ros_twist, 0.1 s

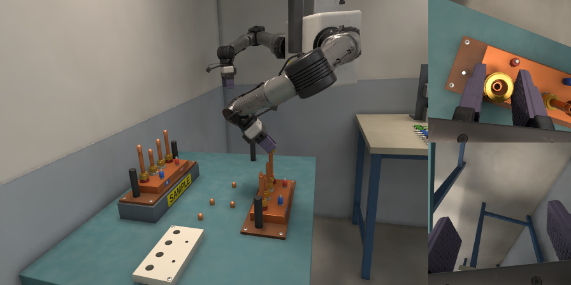R 308 -398 323, 0 0 -100, 0 -100 0, 94. L 322 262 181, -61 22 -76, 33 94 0, 30. Base. Camera 675 1197 519, -16 -94 -30, -98 19 -8

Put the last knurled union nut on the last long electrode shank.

right_twist: {linear: {x: 0.000, y: 0.000, z: 0.000}, angular: {x: 0.00, y: 0.00, z: 0.00}}
right_gripper: {position: 0.094}
left_twist: {linear: {x: 0.001, y: 0.000, z: -0.079}, angular: {x: 0.00, y: 0.00, z: 0.00}}
left_gripper: {position: 0.000}
cmd_vel: {linear: {x: 0.000, y: 0.000}, angular: {z: 0.00}}
